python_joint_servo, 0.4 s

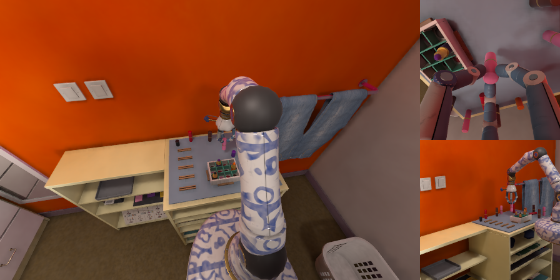R joints -4 27 -10 95 5 58 45, 541 -29 979, 1 0 -100, 60 -80 1, 18, tips 0 -15 147, 14 9 147, -16 10 146. Torso joints 527. Base. Camera 19 137 1551, 67 -12 -73, -18 -98 0
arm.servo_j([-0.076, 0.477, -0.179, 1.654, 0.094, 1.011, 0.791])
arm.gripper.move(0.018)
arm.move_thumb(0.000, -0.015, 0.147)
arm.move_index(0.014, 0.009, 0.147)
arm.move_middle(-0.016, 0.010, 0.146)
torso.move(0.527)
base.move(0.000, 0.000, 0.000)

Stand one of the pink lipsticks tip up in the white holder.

arm.servo_j([-0.190, 0.235, -0.171, 1.872, 0.044, 1.038, 0.925])
arm.gripper.move(0.003)
arm.move_thumb(0.000, -0.003, 0.141)
arm.move_index(-0.001, -0.001, 0.138)
arm.move_middle(-0.002, 0.002, 0.139)
